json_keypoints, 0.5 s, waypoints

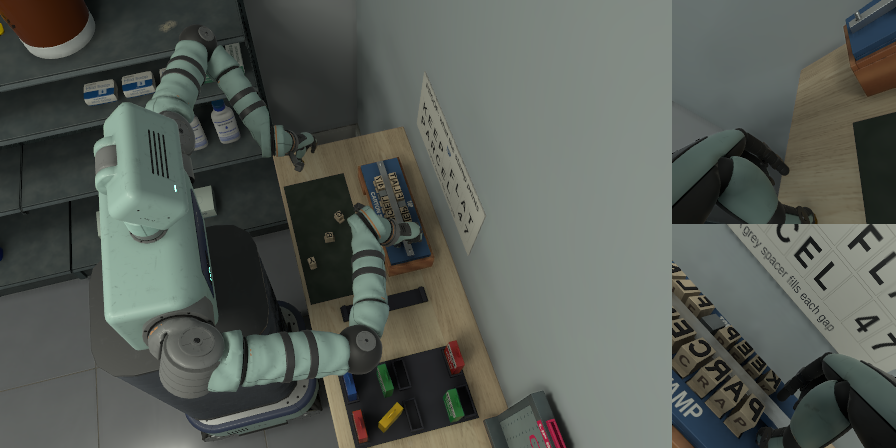R 538 22 79, 7 0 -100, 100 2 7, 19, tips 13 17 104, 13 62 105, 5 37 62. L 353 359 48, 1 0 -100, -76 -65 0, 24, tips 12 -14 105, 13 -65 105, 5 -36 62. Base. Camera 280 -512 1321, 7 45 -89, 97 -24 -4
{"right": {"points": [530.0, 22.8, 199.1, 518.8, 22.1, 78.0, 557.9, 22.7, 80.8], "thumb": [12.6, 17.3, 104.0], "index": [13.2, 61.9, 105.3], "middle": [5.2, 36.5, 62.3]}, "left": {"points": [352.5, 359.5, 168.4, 336.8, 344.9, 48.3, 370.1, 373.7, 48.5], "thumb": [12.5, -14.0, 104.6], "index": [12.7, -64.8, 105.0], "middle": [5.3, -36.5, 62.4]}, "base": [0.0, 0.0, 0.000]}

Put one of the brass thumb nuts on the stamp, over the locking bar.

{"right": {"points": [529.9, 22.7, 198.5, 518.1, 22.0, 77.4, 558.7, 22.6, 80.3], "thumb": [12.6, 15.3, 105.0], "index": [13.1, 61.7, 105.3], "middle": [5.2, 36.6, 62.5]}, "left": {"points": [334.0, 371.2, 155.8, 318.8, 356.1, 35.7, 349.8, 387.1, 35.9], "thumb": [12.6, -14.2, 104.6], "index": [12.8, -64.9, 105.0], "middle": [5.3, -36.5, 62.5]}, "base": [0.0, 0.1, 0.000]}
